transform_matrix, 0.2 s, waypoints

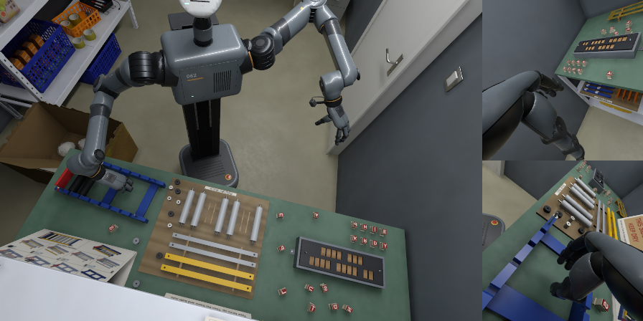R 298 -457 87, -4 -8 -100, 58 81 -9, 34, tips 17 22 123, 26 73 125, 6 72 125, -13 40 66. L 399 442 324, 0 0 -100, -90 -43 0, 96, tips 17 13 122, 29 -106 123, 6 -107 125, -18 -107 121. Base. Camera 788 -160 1178, -38 21 -90, 31 95 9
right matrix: -0.816 0.576 -0.042 0.298 0.578 0.812 -0.078 -0.457 -0.011 -0.088 -0.996 0.087; gripper: 0.034; thumb: 0.017 0.022 0.123; index: 0.026 0.073 0.125; middle: 0.006 0.072 0.125; ring: -0.013 0.040 0.066
left matrix: 0.432 -0.902 0.003 0.399 -0.902 -0.432 0.000 0.442 0.001 -0.002 -1.000 0.324; gripper: 0.096; thumb: 0.017 0.013 0.122; index: 0.029 -0.106 0.123; middle: 0.006 -0.107 0.125; ring: -0.018 -0.107 0.121
base: 0.000 0.000 0.000

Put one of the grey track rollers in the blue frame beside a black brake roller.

right matrix: -0.821 0.570 -0.032 0.327 0.571 0.819 -0.063 -0.410 -0.010 -0.070 -0.997 0.088; gripper: 0.035; thumb: 0.017 0.021 0.123; index: 0.026 0.072 0.125; middle: 0.006 0.072 0.124; ring: -0.013 0.041 0.066
left matrix: 0.432 -0.902 0.003 0.399 -0.902 -0.432 -0.001 0.442 0.002 -0.002 -1.000 0.324
base: 0.000 0.000 -0.001
